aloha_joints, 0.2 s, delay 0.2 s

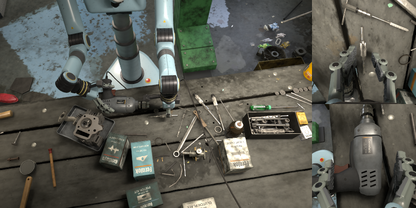R joints 39 -8 79 37 -107 112, 558 -23 74, 0 68 -74, 100 -4 -4, 104. L joints 53 -1 63 -1 -110 87, 629 234 60, 3 1 -100, 100 -6 3, 31. Torso joints 396. Camera 1063 175 1019, -45 0 -90, 5 100 -2
[0.922, -0.019, 1.100, -0.025, -1.928, 1.511, 0.30, 0.682, -0.147, 1.377, 0.652, -1.866, 1.949, 1.00, 0.396]

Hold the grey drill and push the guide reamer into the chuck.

[0.959, -0.028, 1.030, -0.007, -1.934, 1.592, 0.30, 0.683, -0.146, 1.375, 0.654, -1.866, 1.949, 1.00, 0.396]
